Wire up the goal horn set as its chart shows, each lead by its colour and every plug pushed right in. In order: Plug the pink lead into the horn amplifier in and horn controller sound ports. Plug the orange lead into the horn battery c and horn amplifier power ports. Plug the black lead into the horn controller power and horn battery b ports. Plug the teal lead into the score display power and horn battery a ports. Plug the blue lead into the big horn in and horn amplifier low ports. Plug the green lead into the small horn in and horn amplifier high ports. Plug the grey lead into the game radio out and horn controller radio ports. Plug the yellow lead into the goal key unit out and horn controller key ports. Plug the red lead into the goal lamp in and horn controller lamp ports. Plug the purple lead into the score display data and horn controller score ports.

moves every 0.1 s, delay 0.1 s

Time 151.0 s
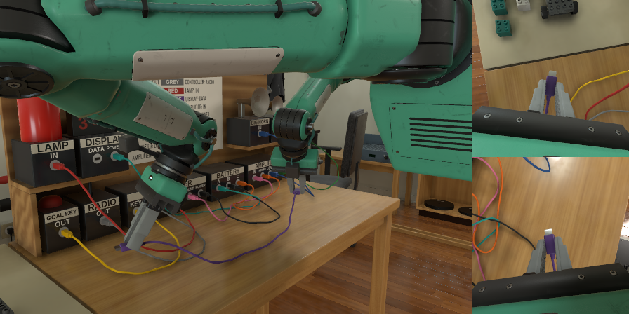C511 R538570499515586548596500471016e576486544 L455565407454586479458499591016e454487335

R462498477500481501500 L506478534500519500500
R461499476500481501500 L505478534500519500500
R462499477500481501500 L502479533500519500500
R461499478500481501500 L497479531500519500500
R461499481500481500500 L491479530501519500500
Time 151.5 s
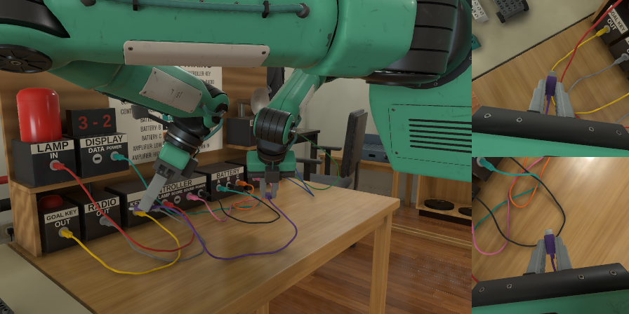C511 R518570487498586551600499504016e562485532 L457554424449586496491500600016e452482343

R461499489500481500500 L486479528501519500500
R462499498499481501500 L482479526500519500500e501488498
R463499510499481501500 L480479525500519500500e502488498
R463500519500481501500 L479478526500519500500e501490496
R463500525500481501500 L479479525501519500500e502493499
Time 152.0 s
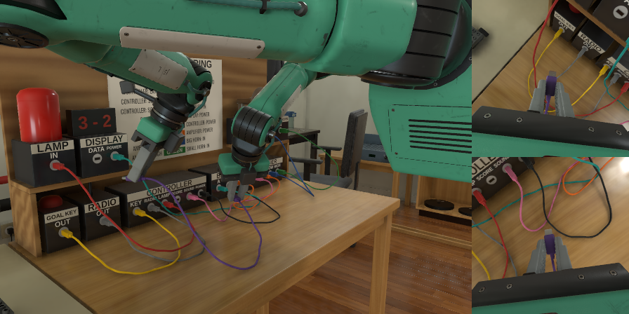C511 R497570483482586547593499538016e556482525 L449543438451586514526499597016e452476344

R463499526500482501500 L479479525501519500500
R464502526500482500500 L478483526500519500500
R464504525500483500500 L477487527500518500500
R467510524499486501500 L477497527501515500500
R471513522499489501500 L478504525501513501500
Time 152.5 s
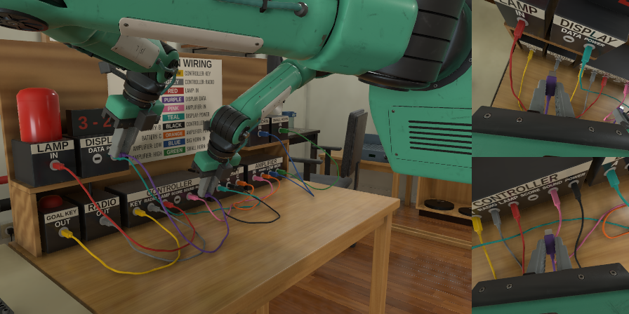C511 R477571496468586539576499565016e558482528 L437534452458586529556499583016e452473344

R478513517500493501500 L483508521500509501500
R484511512500496500500 L488509516500505500500
R492506507 L494506508
R499502502
hold
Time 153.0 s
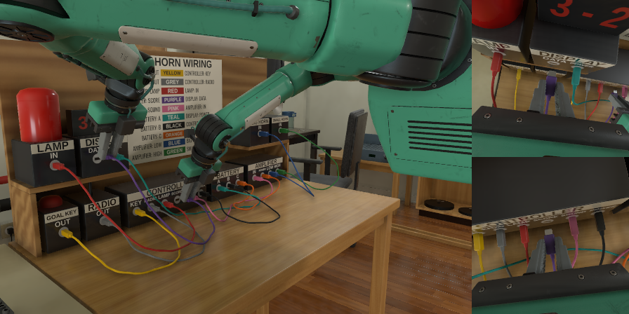C511 R466577504463587534567500574016e558487527 L428538461463586535567499574016e451475350

hold
hold
hold
R498501503 L499502503
R495503505 L497503506
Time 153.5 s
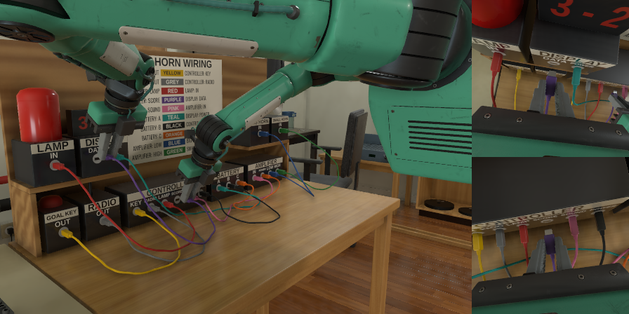C511 R466577504463587534568500574016e558487527 L428538461463586536567499574016e451475350

R494504505 L496504506e498500511
R496503504 L496502505e499497507
R498501504 L497501503e499499506
R499501504 L498500503
R498500504 L498500503
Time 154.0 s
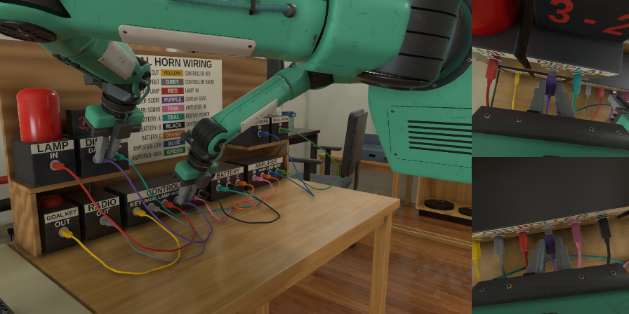C511 R463579506463587534568500574016e557489526 L426540464463586536567498574016e450474353

R498499503501500501500 L498499503
R498499503 L498499503
R497499503 L498499504
L498499503
R498499503
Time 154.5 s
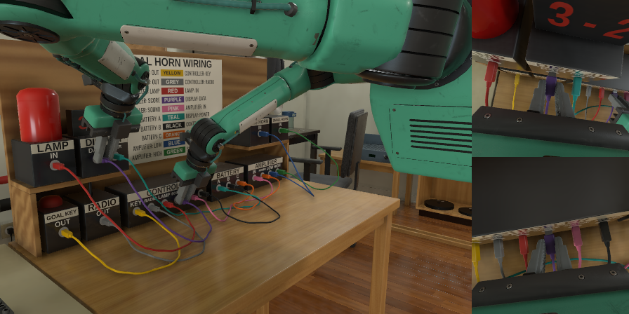C511 R462579507463587534567499574016e556489526 L425540464463586535567499574016e450475354

hold
hold
R496499505 L496499505
R494499507 L494499507
R492499509 L492499509
R491499510 L491500510
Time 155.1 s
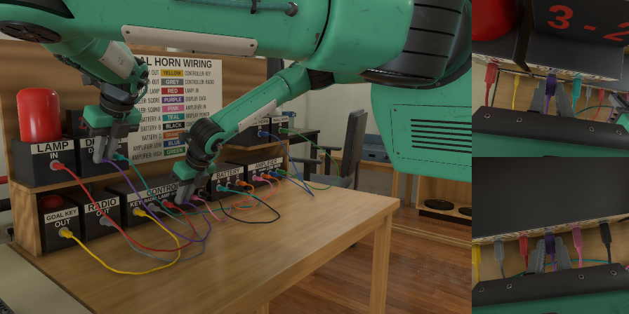C511 R462579507464587534567499574016e556490525 L424540465463586535567499574016e450475355

hold
L494500507502500502500
R497499504 L496500505
R499499502 L499499502
R501499501 L501499501
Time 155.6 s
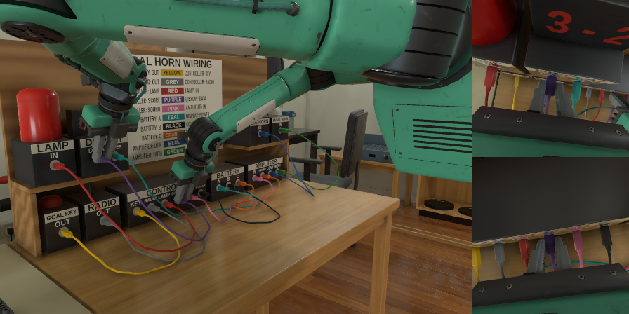C511 R461579508464587534567499574016e556490525 L423540466463586535567499574016e450475356

R502499500 L502499500
hold
hold
R502499501500500500512 L501499501500500500512
hold
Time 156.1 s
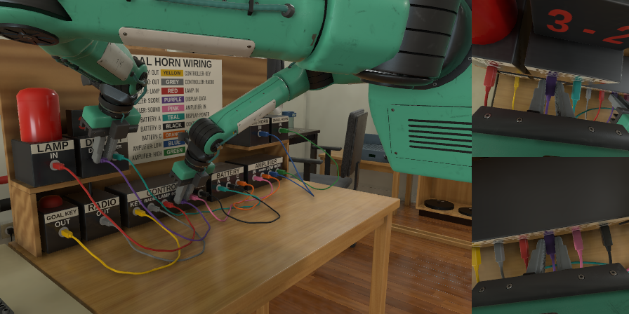C511 R461579508463586534567500574016e556490526 L423540466462586536567499574016e450475355

hold
hold
R502497498 L502498499
R507491494 L504496497
R514484489 L506493496
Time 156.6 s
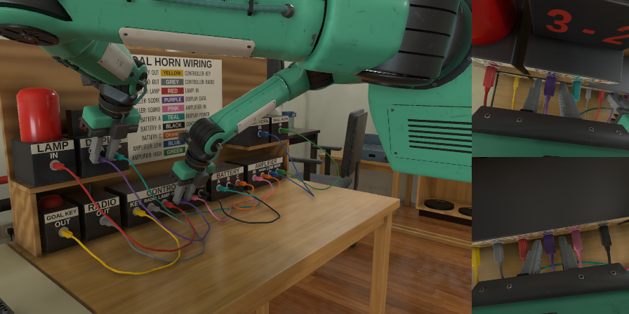C511 R461579508463586534567500574028e556489526 L423540466463586536567499574028e450475355

R522477484 L509489494
R528473479 L510488493
R535473475 L511488491
R540476472e508478507 L512489491
R543479471500500501500e507479505 L512491490
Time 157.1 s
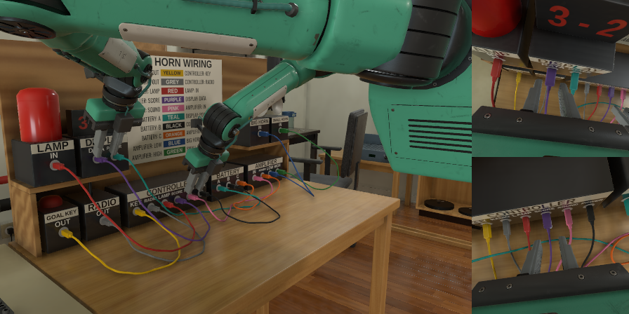C511 R473568499463586534567500574028e560480530 L427536462462586536567499574028e451474351

R544480470 L514493489
R545481471 L516496487
R545481473501501500500 L516497486
R545482483 L516499486500500501500
R544482494 L517499486
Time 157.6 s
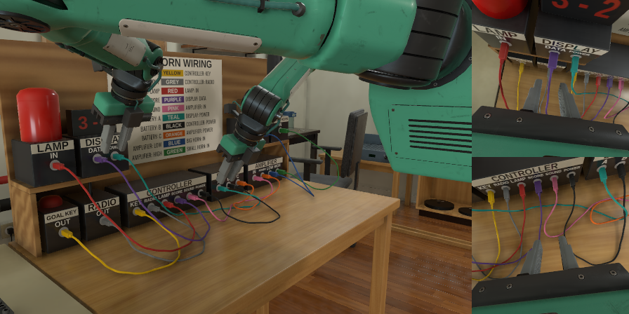C511 R494558484462586535567500574028e564470532 L434533456462585536567499574028e452473345

R543481511500500500500 L518499487
R542482523 L517498487e503500489
R542482532 L517498487e504497488
R542482534501500500500 L517497487501500501500
R542482535 L516495487
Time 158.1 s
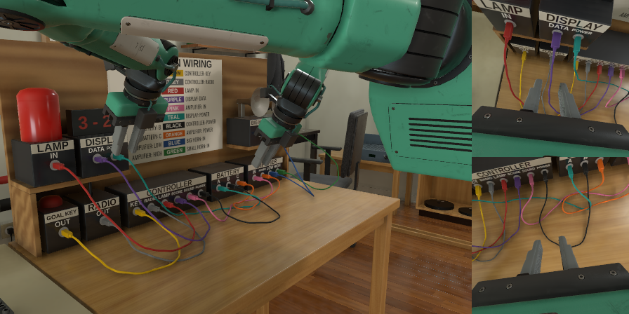C511 R516549490461585535567500574028e579462543 L442533449462585536567499574028e454473338

R541480535e558482523 L515491487
R541482535 L514490488
R542482536501501500520 L514488489500500500520
R542482536 L514488489
R541481536501500500535 L514487490500500501535
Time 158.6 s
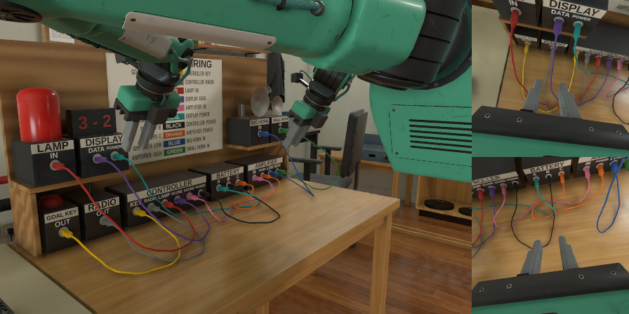C511 R537540508461585536567500574032e611455554 L449529442461584537567499574032e456473331

R541481536e580500503 L514490489
R540482536501501500519e580505498 L515493489500500501519
R537483537e581518495 L514496488
R533485538501501500520e576532492 L513498488500500500520
R525488538e562530490 L512499489
